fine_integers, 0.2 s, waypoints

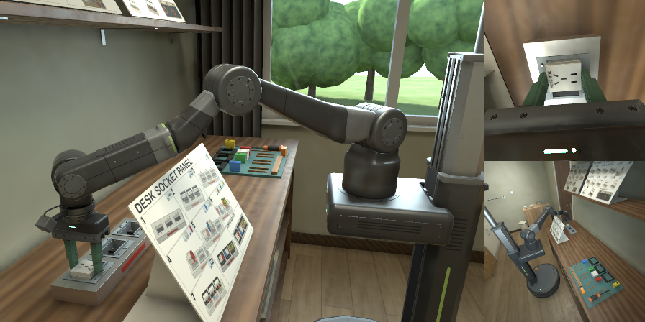R 701 396 63, 0 3 -100, 100 0 0, 49. Base. Camera 214 998 541, 20 -93 -32, -98 -21 0
70096,39556,6340,-22069,-22113,-304,4863,0,0,0

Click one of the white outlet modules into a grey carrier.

70104,39567,6729,-22082,-22099,-350,5863,42,45,1
